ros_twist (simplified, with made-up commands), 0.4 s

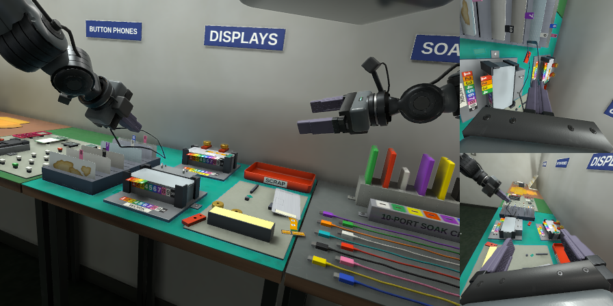R 173 -89 250, 69 68 -26, 72 -58 38, 94. L 307 303 175, 68 -45 -58, 48 -32 81, 0. Base. Camera -428 224 316, 94 -22 -25, -19 -98 10

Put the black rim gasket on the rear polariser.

right_twist: {linear: {x: 0.000, y: 0.000, z: 0.000}, angular: {x: 0.00, y: 0.00, z: 0.00}}
right_gripper: {position: 0.094}
left_twist: {linear: {x: -0.114, y: -0.061, z: -0.065}, angular: {x: -0.40, y: -0.58, z: -0.01}}
left_gripper: {position: 0.000}
cmd_vel: {linear: {x: 0.000, y: 0.000}, angular: {z: 0.000}}
